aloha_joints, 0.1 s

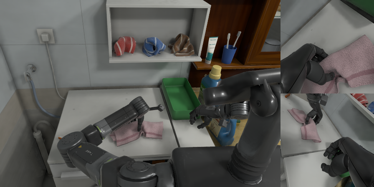R joints 101 50 -112 119 54 -29 44, 459 -78 102, 16 19 -97, 65 72 25, 20, tips 15 29 124, 21 65 125, 4 64 125, -12 65 122, -27 67 110. L joints 62 42 -66 103 39 -80 60, 532 190 27, -5 0 -100, -99 -9 5, 32, tips 15 -22 125, 21 -69 126, 4 -68 126, -13 -69 122, -29 -66 111. Torso joints 292. Base. Camera -252 249 786, 81 -7 -58, -6 -100 3
[1.076, 0.736, -1.146, 1.790, 0.687, -1.394, 1.054, 0.33, 0.015, -0.022, 0.125, 0.021, -0.069, 0.126, 0.004, -0.068, 0.126, -0.013, -0.069, 0.122, -0.029, -0.066, 0.111, 1.768, 0.876, -1.952, 2.084, 0.936, -0.504, 0.762, 0.21, 0.015, 0.029, 0.124, 0.021, 0.065, 0.125, 0.004, 0.064, 0.125, -0.012, 0.065, 0.122, -0.027, 0.067, 0.110, 0.292, 0.000, 0.000, 0.000]

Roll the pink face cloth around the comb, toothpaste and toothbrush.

[1.069, 0.738, -1.150, 1.792, 0.678, -1.388, 1.058, 0.57, 0.015, -0.010, 0.125, 0.021, -0.082, 0.126, 0.004, -0.080, 0.126, -0.013, -0.080, 0.122, -0.028, -0.083, 0.109, 1.769, 0.875, -1.952, 2.083, 0.938, -0.504, 0.761, 0.21, 0.015, 0.029, 0.124, 0.021, 0.065, 0.125, 0.004, 0.064, 0.125, -0.012, 0.065, 0.122, -0.027, 0.067, 0.110, 0.292, 0.000, 0.000, 0.000]
